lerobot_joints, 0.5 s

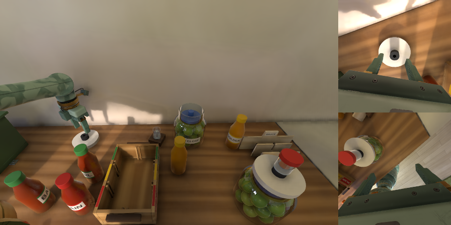R joints 142 51 -116 116 -97 105 -154, 425 -234 278, 0 0 -100, 0 -100 0, 110. L joints 111 87 -114 82 119 -91 21, 402 611 77, 0 0 -100, 0 -100 0, 60. Torso joints 276. Base. Head 29 37. Camera 168 42 525, 70 38 -60, 48 -88 0
{"right_j1.pos": 142.1, "right_j2.pos": 50.7, "right_j3.pos": -115.9, "right_j4.pos": 116.4, "right_j5.pos": -96.6, "right_j6.pos": 104.6, "right_j7.pos": -154.1, "right_grip.pos": 100, "left_j1.pos": 110.9, "left_j2.pos": 87.4, "left_j3.pos": -114.4, "left_j4.pos": 81.8, "left_j5.pos": 119.5, "left_j6.pos": -91.1, "left_j7.pos": 21.1, "left_grip.pos": 54, "t1.pos": 276.5, "forward.pos": 0.0, "left.pos": 0.0, "turn_left.pos": 0.0, "pan.pos": 28.7, "tilt.pos": 37.2}

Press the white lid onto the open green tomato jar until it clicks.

{"right_j1.pos": 142.1, "right_j2.pos": 50.7, "right_j3.pos": -115.9, "right_j4.pos": 116.4, "right_j5.pos": -96.6, "right_j6.pos": 104.6, "right_j7.pos": -154.1, "right_grip.pos": 100, "left_j1.pos": 106.4, "left_j2.pos": 86.7, "left_j3.pos": -116.4, "left_j4.pos": 81.3, "left_j5.pos": 117.4, "left_j6.pos": -82.9, "left_j7.pos": 17.8, "left_grip.pos": 54, "t1.pos": 276.5, "forward.pos": 0.1, "left.pos": 0.0, "turn_left.pos": 0.0, "pan.pos": 28.6, "tilt.pos": 37.2}
